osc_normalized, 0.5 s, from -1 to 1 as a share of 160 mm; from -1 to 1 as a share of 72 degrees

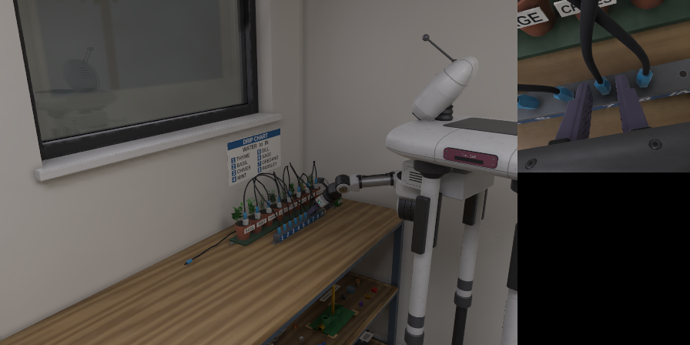R 815 -97 913, 68 15 -72, 22 -98 0, 26. Base. Camera -490 1254 1660, 75 -60 -28, -63 -78 -3

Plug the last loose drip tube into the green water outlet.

[-0.237, -0.018, 0.229, -0.008, 0.027, -0.031, 0.48, 0.000, 0.000, 0.000]
